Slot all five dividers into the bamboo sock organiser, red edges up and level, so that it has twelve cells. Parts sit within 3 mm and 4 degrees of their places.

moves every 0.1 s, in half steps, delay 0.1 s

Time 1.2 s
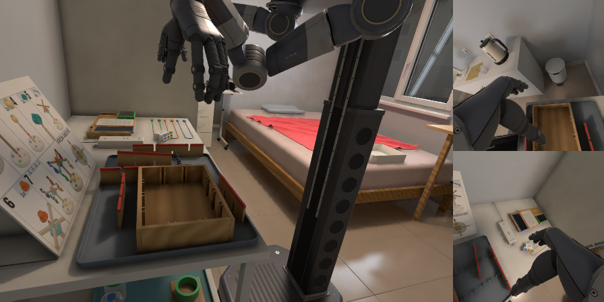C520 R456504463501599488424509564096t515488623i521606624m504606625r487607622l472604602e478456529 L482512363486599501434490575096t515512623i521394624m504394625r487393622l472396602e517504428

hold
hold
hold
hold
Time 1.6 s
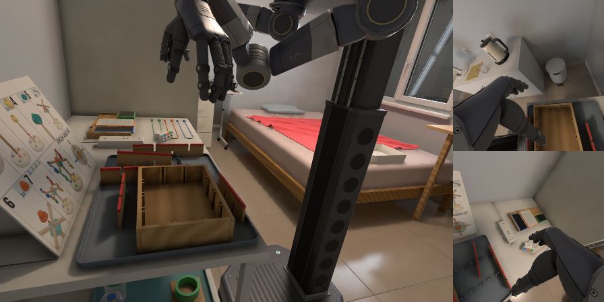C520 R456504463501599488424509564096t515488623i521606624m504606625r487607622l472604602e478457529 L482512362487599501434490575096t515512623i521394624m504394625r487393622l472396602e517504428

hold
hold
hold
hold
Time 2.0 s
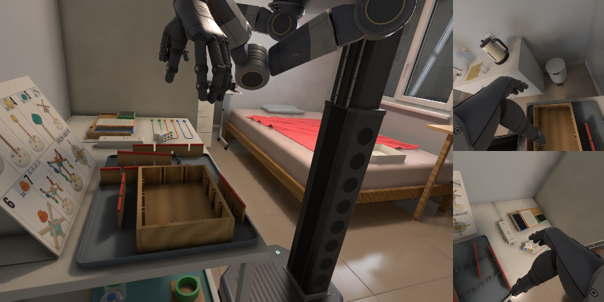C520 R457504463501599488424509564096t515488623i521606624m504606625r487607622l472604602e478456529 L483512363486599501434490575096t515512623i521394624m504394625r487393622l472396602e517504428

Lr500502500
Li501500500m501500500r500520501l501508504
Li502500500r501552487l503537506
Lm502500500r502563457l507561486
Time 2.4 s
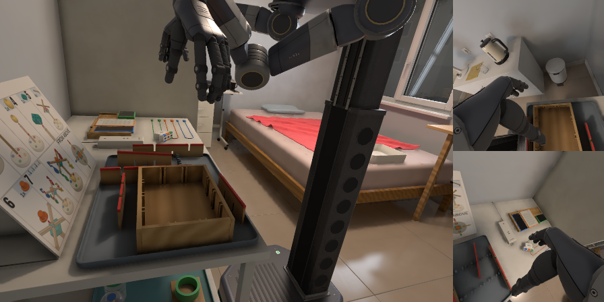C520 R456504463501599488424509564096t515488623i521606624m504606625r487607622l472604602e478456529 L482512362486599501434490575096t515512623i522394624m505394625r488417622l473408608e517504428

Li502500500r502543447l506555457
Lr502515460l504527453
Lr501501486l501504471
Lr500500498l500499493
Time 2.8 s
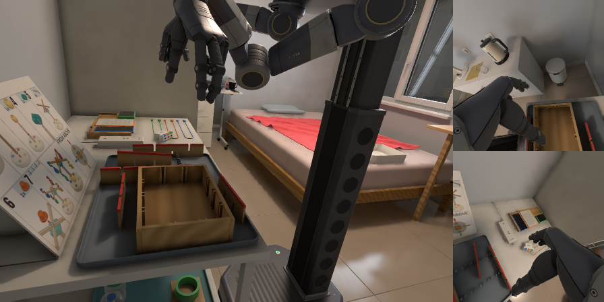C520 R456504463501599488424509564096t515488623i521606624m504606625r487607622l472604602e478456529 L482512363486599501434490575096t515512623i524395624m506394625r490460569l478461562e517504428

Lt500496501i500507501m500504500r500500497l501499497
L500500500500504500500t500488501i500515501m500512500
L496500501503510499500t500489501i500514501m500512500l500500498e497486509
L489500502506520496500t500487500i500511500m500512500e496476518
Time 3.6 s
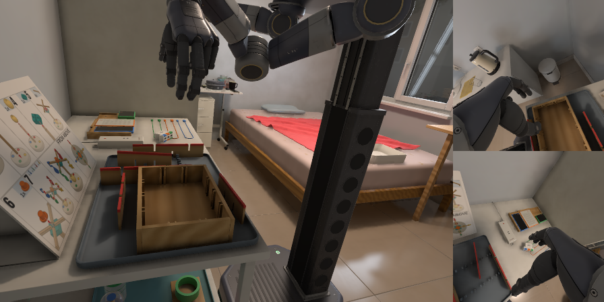C520 R456504463501599488424509564096t515488623i521606624m504606625r487607622l472604602e478456529 L477514365494599509456489589053t515488624i524421626m506418625r490460566l479461559e517498434

L478530509505534491500t500490500i500512500m500512500e504496512
L478534509505536493500t500491500i500513500m500512500e507508505
L478538507505536493500t500491500i500506500m500512500e508514501
L478538507503534492500t500490500i500506500m500505500
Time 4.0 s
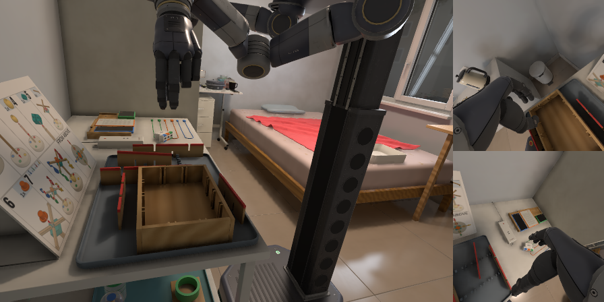C520 R456504463501599488424509564096t515488623i521606624m504606625r487607622l472604602e478456529 L472521367503599513481488597027t515476624i524435626m506433626r490460566l479461559e518498436

L478538507501534490500t500494500m500505500
L478536509501534490500t500496500m500503500
L478536509503534492500t500498499i500503499m500502499
L480538510501534492500t501491497i499505498m500505498r500499498l500500499
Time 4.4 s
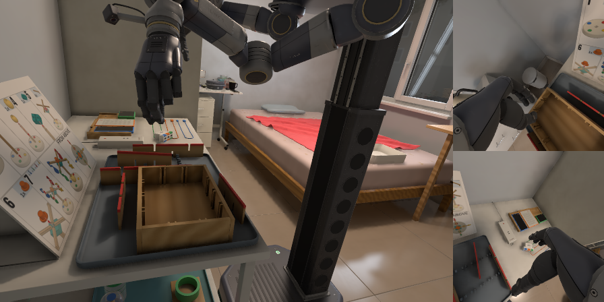C520 R456504463501599488424509564096t515488623i521606624m504606625r487607622l472604602e478456529 L467530369514598512506487599016t515470624i524439626m506438625r490460566l479461559e520502435

L480536510499534491500t500497499i500502499m500502499r500499500l501500500
L479536512499534491500t500493498i499503499m500504499r500499498l500499499
L477536511499534491500t500490498i499504499m500505499r500500497l501500497
L477538511499536491500t501489496i499505498m500505498
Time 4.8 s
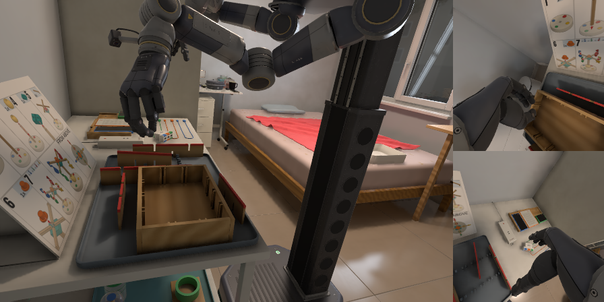C520 R456504463501599488424509564096t515488623i521606624m504606625r487607622l472604602e478456529 L462538371524597506531486594004t516461622i523443624m506442624r490459564l479461558e522506435

L480536510499536491500t499506502i501496501m500496501r500500502l500500502
L480536510497534490500i501494502m500494502r500500502l500500502
L479536512496534492500
L479538512496534492500r500500501l500500501
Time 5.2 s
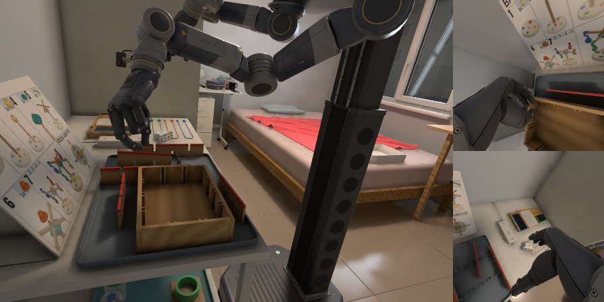C520 R456504463501599488424509564096t515488623i521606624m504606625r487607622l472604602e478456529 L457546374532595496554485583012t515466624i524439625m506439625r490460565l479461559e523510433

L479538512496534492500
L479538512496534494500
L481538512494534494500
L481536512494534494500
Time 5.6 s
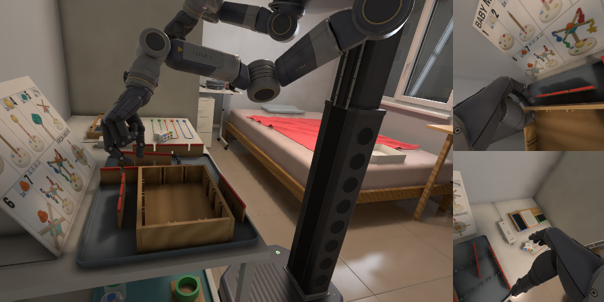C520 R456504463501599488424509564096t515488623i521606624m504606625r487607622l472604602e478456529 L452555376535592484573484567013t515467624i524439625m506439625r490460566l479461560e525514431

L482536511494534494500
L482536511494534494500
L481538512493534495500
L481534512493534495500
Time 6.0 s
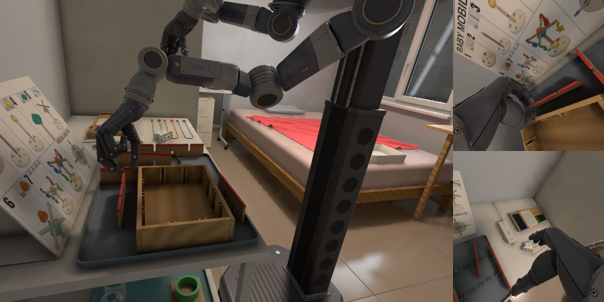C520 R456504463501599488424509564096t515488623i521606624m504606625r487607622l472604602e478456529 L447563379534589470587483546013t515467624i524439625m506439625r490460566l479461560e527517429

L486530510493532495500e505508498
L492522506494522498500
L496512505496514501500
L499504502
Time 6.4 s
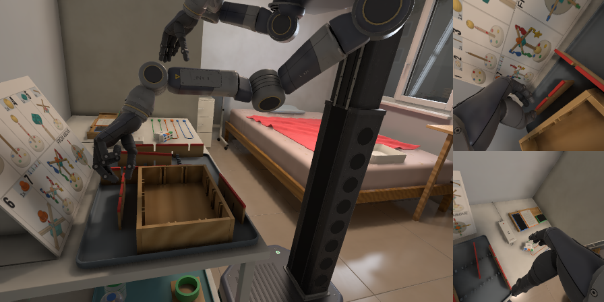C520 R456504463501599488424509564096t515488623i521606624m504606625r487607622l472604602e478457529 L444569380529587460594482531013t515467624i524439625m506439625r490460566l479461560e529519429

L503500499500502500500
hold
hold
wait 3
L504496499
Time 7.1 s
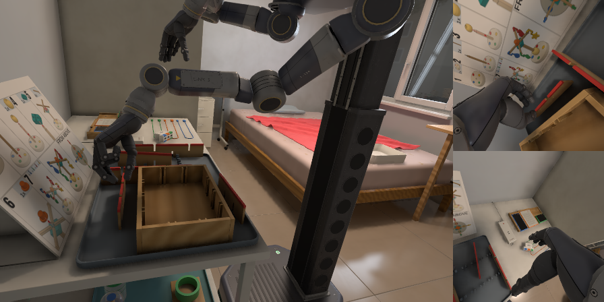C520 R456504463501599488424509564096t515488623i521606624m504606625r487607622l472604602e478457529 L444569380529587460594482530013t515467624i524439625m506439625r490460566l479461560e529519429

hold
hold
L503500497
hold
L501508498
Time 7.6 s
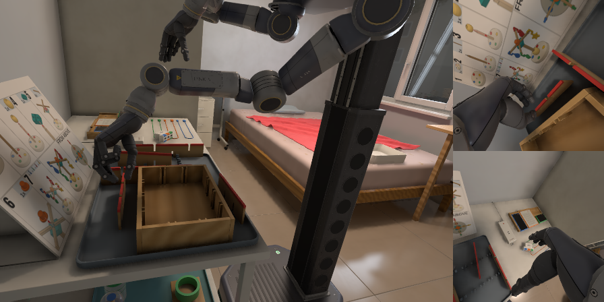C520 R456504463501599488424509564096t515488623i521606624m504606625r487607622l472604602e478457529 L445568380529587460594482530013t515467624i524439625m506439625r490460566l479461560e529519429

L501524498
L501534498501500503500
L501534498
L503528499
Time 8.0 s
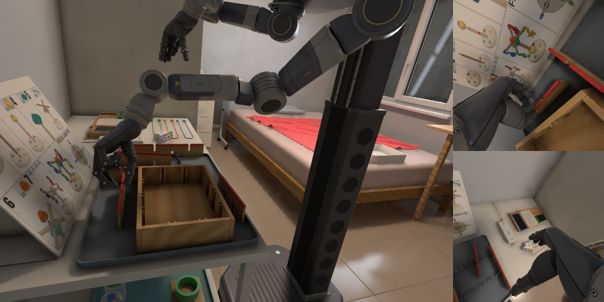C520 R456504463501599488424509564096t515488623i521606624m504606625r487607622l472604602e478457529 L444574380529587460594483530013t515467624i524439625m506439625r490460566l479461560e529521427

L503520499
L503510499
hold
L502500501
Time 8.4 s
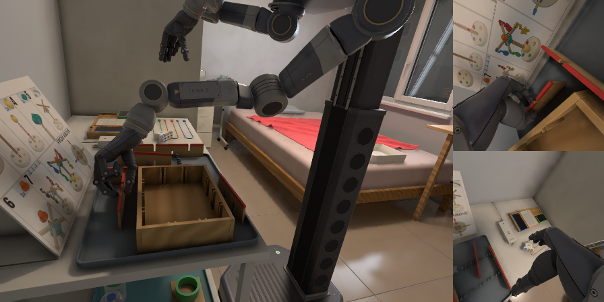C520 R456504463501599488424509564096t515488623i521606624m504606625r487607622l472604602e478457529 L444578380528587460594483530013t515467624i524439625m506439625r490460566l479461560e530521426

hold
hold
L503498499t500496500i500505500m500504500
hold
Li500505500m500504500
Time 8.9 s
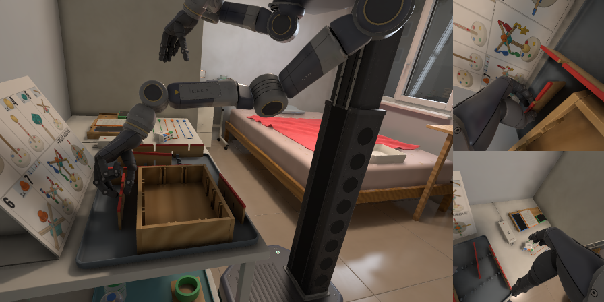C520 R456504463501599488424509564096t515488623i521606624m504606625r487607622l472604602e478457529 L444578380528587460594483530008t515465624i524442626m506441625r490460566l479461560e530521426

Lt500497500i500505500m500505500
Lt500497500i500505500
Lt500501500i500501500m500505500
Lt500499500i500502499m501500500
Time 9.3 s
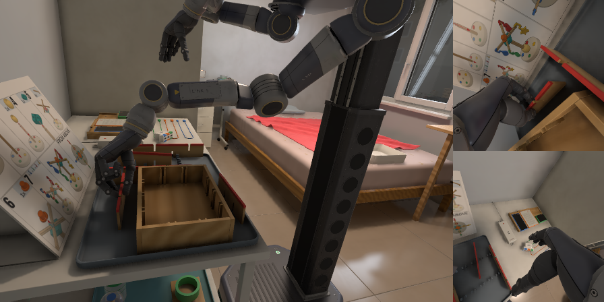C520 R456504463501599488424509564096t515488623i521606624m504606625r487607622l472604602e478457529 L444578380528587460594483530003t515464625i524446626m506446625r490460566l479461560e530521426

Lt501492498i499505498m500502499r500500499l500500499
Lt502486495i498507497m500504497r500500497l501500497
Lt502484494i498508497m499506496
Lm499507496r500500497
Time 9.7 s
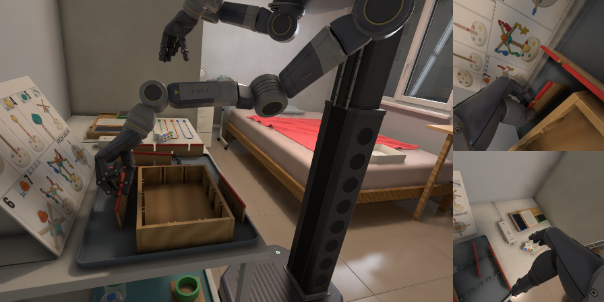C520 R456504463501599488424509564096t515488623i521606624m504606625r487607622l472604602e478457529 L444578380528587460594483530000t515462624i524447625m506446625r490460563l479461557e530521426

Li498508497r500500497l501500498
Ll500500498
Lr500500497l500500498
Lr500500497l500500498
Ll501501500
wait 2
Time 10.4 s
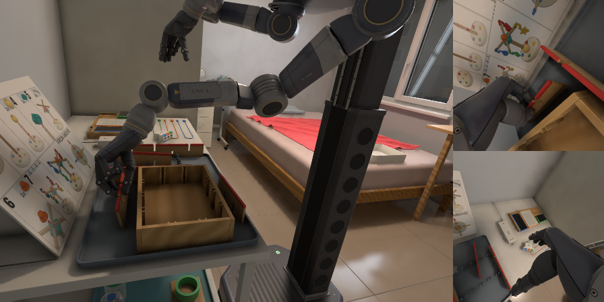C520 R456504463501599488424509564096t515488623i521606624m504606625r487607622l472604602e478457529 L444578380528587460594483530000t515462624i523447625m506446625r491460559l480462555e530521426

Ll501501501
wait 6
L501486498
L499470497
L498446499
L501430498e488478517
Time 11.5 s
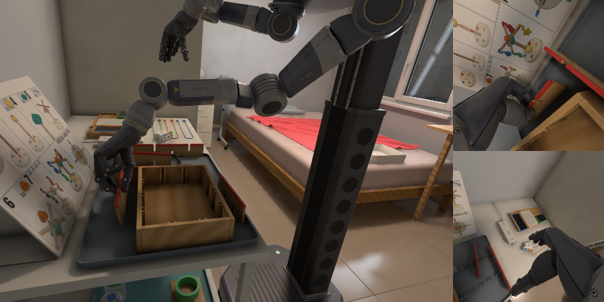C520 R456504463501599488424509564096t515488623i521606624m504606625r487607622l472604602e478457529 L444574379528587460594483530000t515461624i523447625m506446625r491460559l480462555e529520427

L503428499500502500500
L506440500500504500500
L513462500500512500500
L519482500499522502500
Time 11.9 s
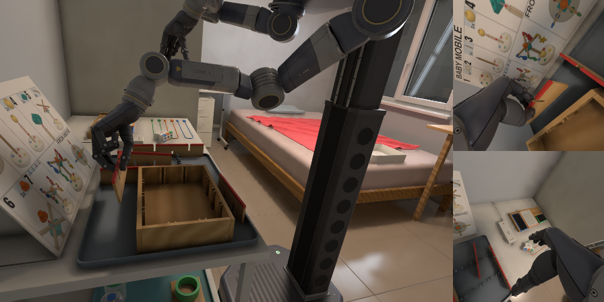C520 R456504463501599488424509564096t515488623i521606624m504606625r487607622l472604602e478457529 L444560380527587459595483527000t515461624i523447625m506446625r491460559l480462555e529518431

L527494501499530504500
L534498501499534504500
L536500500499536504500
L536500500498536506500
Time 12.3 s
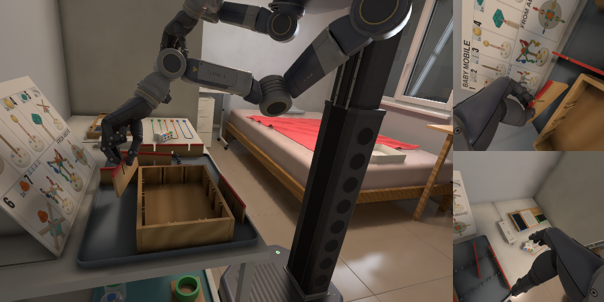C520 R456504463501599488424509564096t515488623i521606624m504606625r487607622l472604602e478457529 L449559380515587454599486504000t515461624i523447625m506446625r491460559l480462555e539525432

L536500500498536506500e543530492
L534500499501536504500
L534498499501538504500
L534498499501538504500
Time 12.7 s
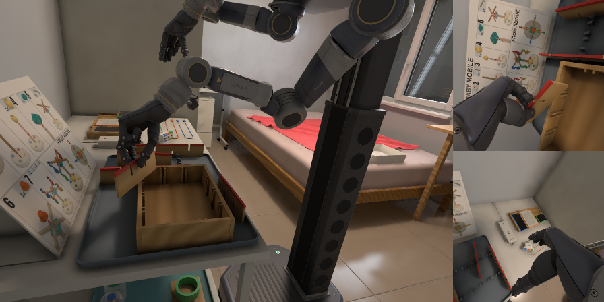C520 R456504463501599488424509564096t515488623i521606624m504606625r487607622l472604602e478456529 L456559380497587451597490477000t515461624i523447625m506446625r491460559l480462555e549532428

L536500500501536504500
L537500498502536505500
L535500497503538503500
L535500497503538503500
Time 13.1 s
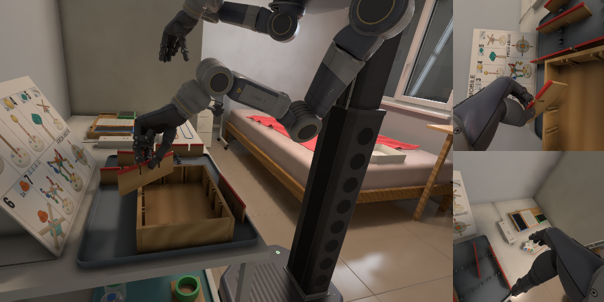C520 R456504463501599488424509564096t515488623i521606624m504606625r487607622l472604602e478457529 L463559380480587455586494450000t515461624i523447625m506446625r491460559l480462555e557538421

L534500499503536503500e519512477
L536500500503536503500e513508481
L536500500503536503500
L535500497503536503500
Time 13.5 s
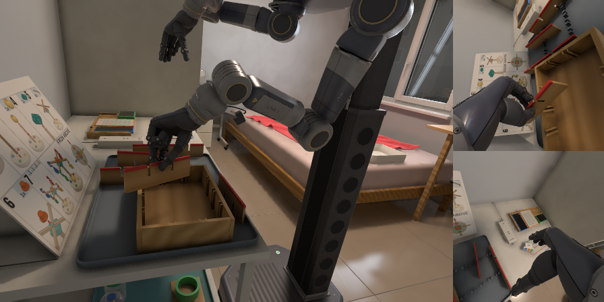C520 R456504463501599488424509564096t515488623i521606624m504606625r487607622l472604602e478456529 L469559380466587464569497428000t515461624i523447625m506446625r491460559l480462555e561541415

L533500497505538504500
L533500497505538504500
L532504498503536503500
L528506499504532501500
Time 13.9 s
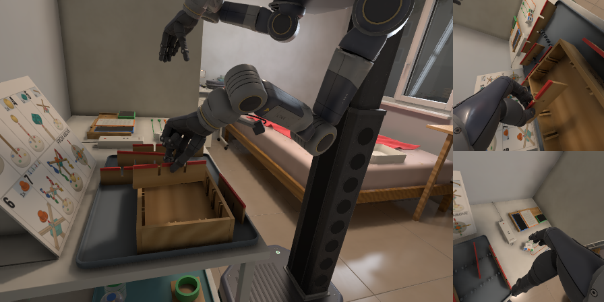C520 R456504463501599488424509564096t515488623i521606624m504606625r487607622l472604602e478456529 L476559380455587478546501411000t515461624i523447625m506446625r491460559l480462555e560541412

L522504499504524501500
L513502498502516501500
L508502501
hold
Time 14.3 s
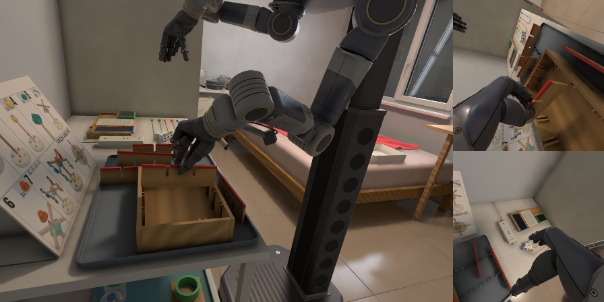C520 R456504463501599488424509564096t515488623i521606624m504606625r487607622l472604602e478456529 L479560380452587487531503405000t515461624i523447625m506446625r491460559l480462555e558541410

L502500501500500500500
hold
hold
L502502501503500499500
L499504502503502497500
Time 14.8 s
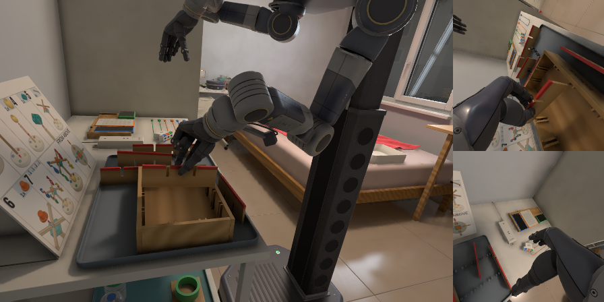C520 R456504463501599488424509564096t515488623i521606624m504606625r487607622l472604602e478456529 L479560380452587488531504405000t515461624i523447625m506446625r491460559l480462555e558541410

L499508502
L502510501
L504510499
L504508501
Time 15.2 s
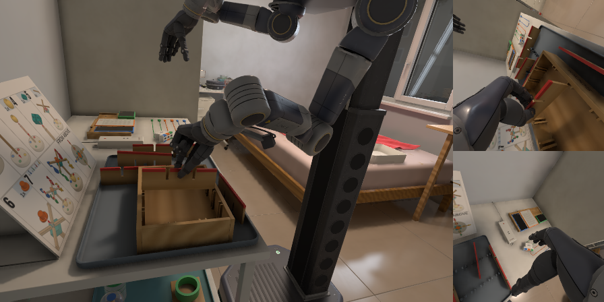C520 R456504463501599488424509564096t515488623i521606624m504606625r487607622l472604602e478456529 L479562380453588489530504405000t515461624i523447625m506446625r491460559l480462555e558541410

L504506501
L506506502e498500506
L504508501e496498505
L500514500501500498500e496498501
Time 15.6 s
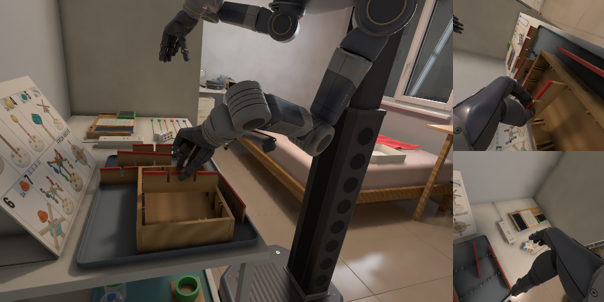C520 R456504463501599488424509564096t515488623i521606624m504606625r487607622l472604602e478457529 L480564381453588489530504405000t515461624i523447625m506446625r491460559l480462555e558541411

L499522497502500494500
L497528497503500492500
L498532499
L502532501
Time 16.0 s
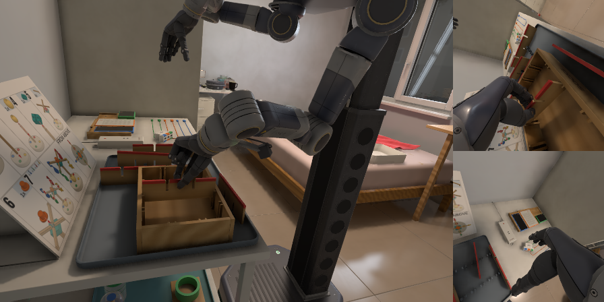C520 R456504463501599488424509564096t515488623i521606624m504606625r487607622l472604602e478456529 L479571380457590490530504405000t515461624i523447625m506446625r491460559l480462555e557541410

L504530499
L504526501
L502518501
L502512501
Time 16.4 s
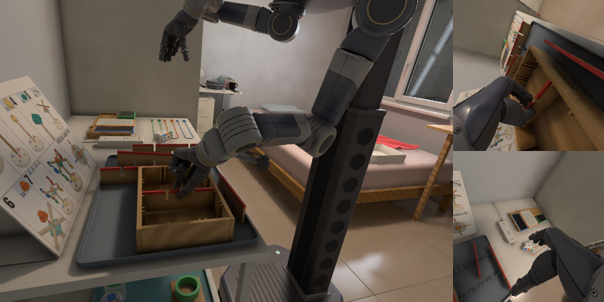C520 R457504463501599488424509564096t515488623i521606624m504606625r487607622l472604602e478457529 L479576380457590490530504405000t515461624i523447625m506446625r491460559l480462555e560541410

hold
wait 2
Lt501493498i499504499m500504499
Lt501500500i500501500m500501500
Lt500502500i500498500m500498500
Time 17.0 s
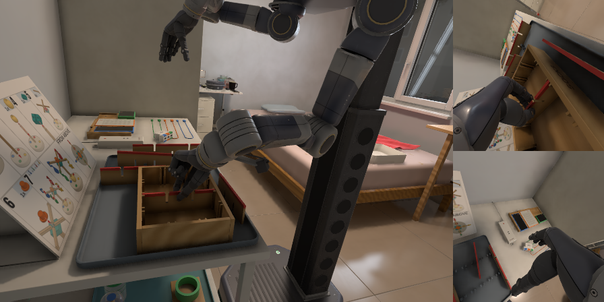C520 R456504463501599488424509564096t515488623i521606624m504606625r487607622l472604602e478457529 L479577380456589490530504405001t514462624i523446626m506446625r491460559l480462555e560541410

Lt500503500i500495501m500497500
Lt500503500i500495501m500496500
Lt500507500i500491500m500492500r500500502l500500501
Lt500516500i500482500m500486500l499499503
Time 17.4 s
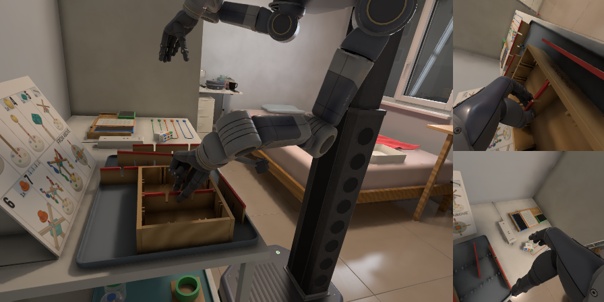C520 R456504463501599488424509564096t515488623i521606624m504606625r487607622l472604602e478457529 L479577380457590490530504405011t514467624i524441626m506441625r491460559l480463555e560541410

Lt501522501i500479500m500477501r499499504
Lt501527500i500477499m500475500r499500504l500499503
Lt500528500i500478500m500473500r500500504
Lt500524499i500475499m500479501r500500502
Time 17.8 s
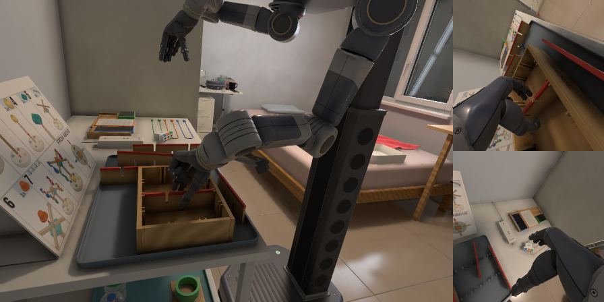C520 R456504463501599488424509564096t515488623i521606624m504606625r487607622l472604602e478456529 L479577380457590490530504405068t515496625i524413626m506412626r490460564l479461559e560541410

Lm500482500r500500502
Lt500492500i500505499m500510499
L502498501i500513500m500509499
L502496501t500488500i500513500m500510499
